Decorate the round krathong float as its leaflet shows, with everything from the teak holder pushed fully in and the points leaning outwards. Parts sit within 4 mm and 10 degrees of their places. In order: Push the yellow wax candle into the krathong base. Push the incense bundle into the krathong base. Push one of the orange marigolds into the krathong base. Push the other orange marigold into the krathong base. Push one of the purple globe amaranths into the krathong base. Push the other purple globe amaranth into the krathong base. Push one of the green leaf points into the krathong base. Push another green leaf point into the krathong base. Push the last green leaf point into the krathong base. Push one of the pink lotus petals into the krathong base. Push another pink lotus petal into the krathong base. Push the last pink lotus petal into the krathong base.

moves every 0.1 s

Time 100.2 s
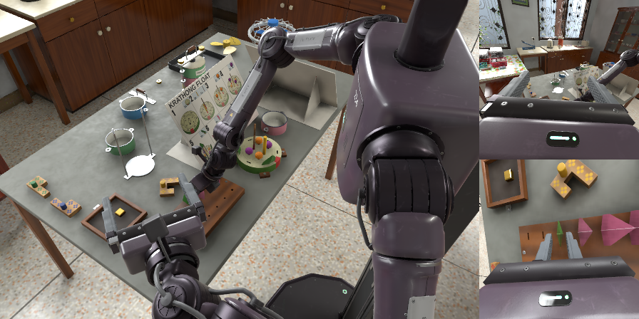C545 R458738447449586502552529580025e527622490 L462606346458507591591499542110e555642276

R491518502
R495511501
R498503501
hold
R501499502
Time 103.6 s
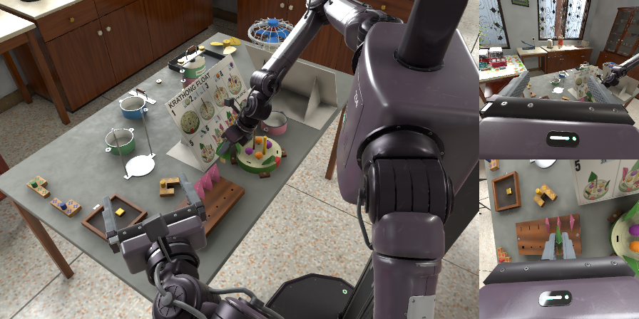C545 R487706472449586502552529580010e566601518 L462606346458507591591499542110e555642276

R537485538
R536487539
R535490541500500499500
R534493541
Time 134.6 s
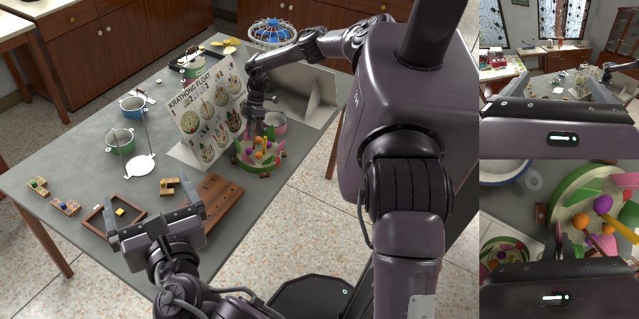C545 R509740528484592463543473414010e557629507 L462606346458507591591499542110e555642276

R501501499
hold
hold
R501501499500500500514
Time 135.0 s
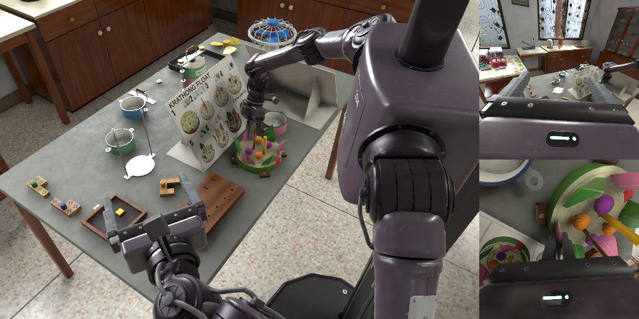C545 R509740528484591463543473414010e557630507 L462606346458507591591499542110e555642276

hold
hold
hold
R502497500
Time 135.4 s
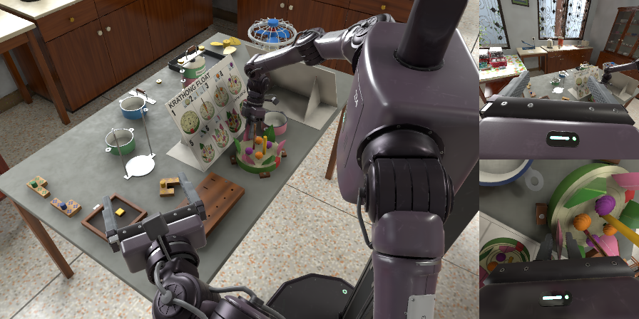C545 R508741528484591463544472414024e556630506 L462606346458507591591499542110e555642276

R503489503
R504481506
R506472510
R508466511501500500500
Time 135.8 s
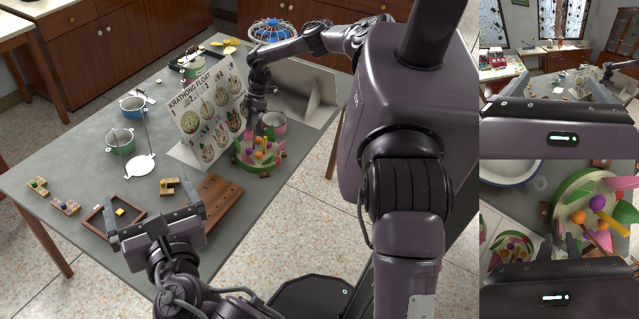C545 R510732532484592463543473414024e561625511 L462606346458507591591499542110e555642276

R510464507504500500500
R511465502507501501500
R512466494509501502500
R513466485510501502500
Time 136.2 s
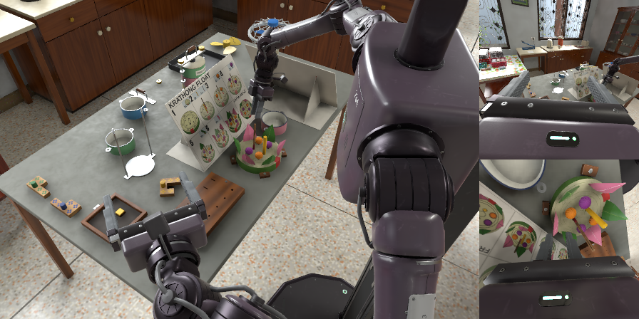C545 R515717532483595475543484411024e580611518 L463606347458507591591499542110e555642276

R515466479510501502500
R516465475510501502500
R517467472511501502500
R517471473511501502500
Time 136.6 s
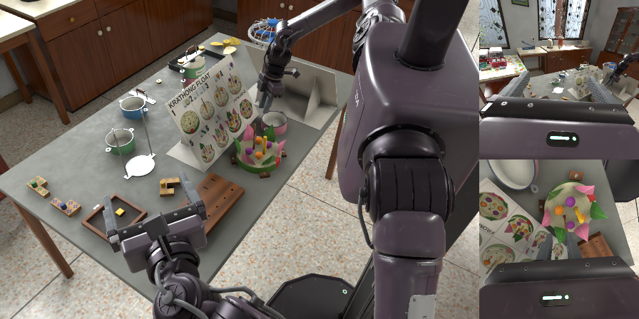C545 R521703523480597490541499409024e593589518 L462606346458507591591499542110e555642276

R515475476510501502500
R512479479510501502500
R508486486507500501500
R504494494503500500500
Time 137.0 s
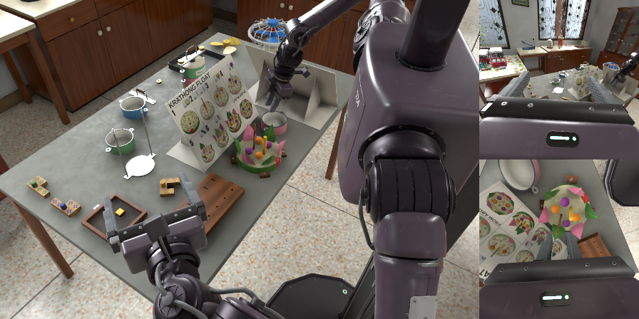C545 R526694514477597505539514409024e599578516 L462606346458507591591499542110e555642276

hold
hold
hold
hold
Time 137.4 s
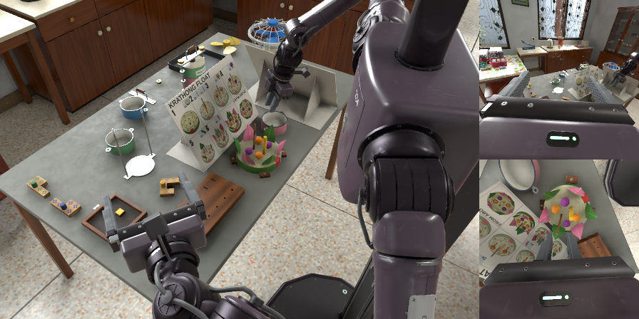C545 R526694514478597505539514409024e599578516 L462606346458507591591499542110e555642276

hold
R501500498
hold
R501500499
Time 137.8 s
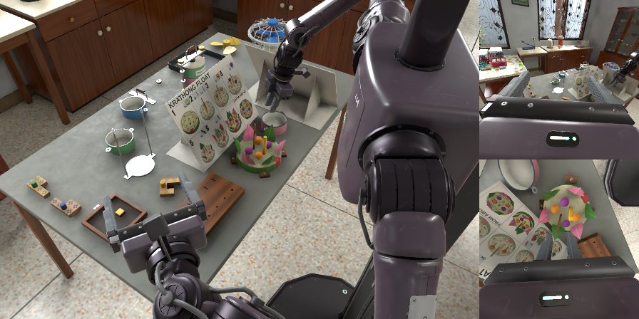C545 R526694514478597505539514409024e599578516 L462606346458507591591499542110e555642276

hold
hold
hold
hold
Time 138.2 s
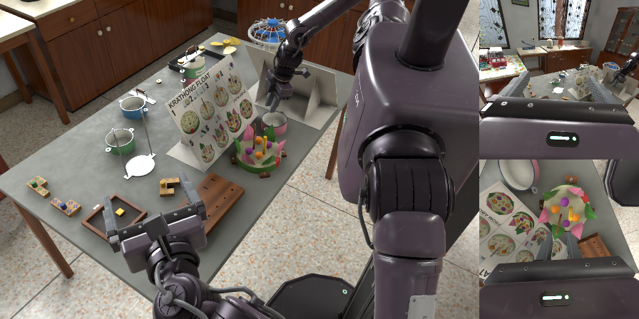C545 R526694514478597505539514409024e599578516 L462606346458507591591499542110e555642276

hold
hold
hold
hold
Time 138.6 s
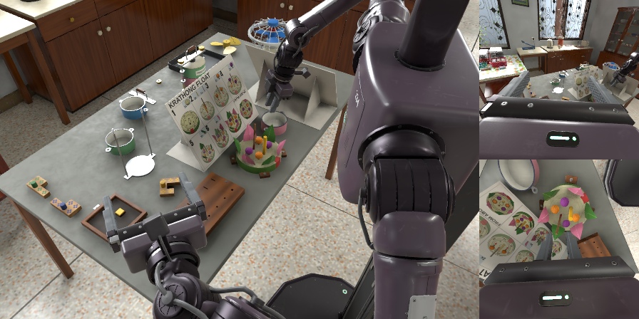C545 R526694514478597505539514409024e599578516 L462606346458507591591499542110e555642276

done
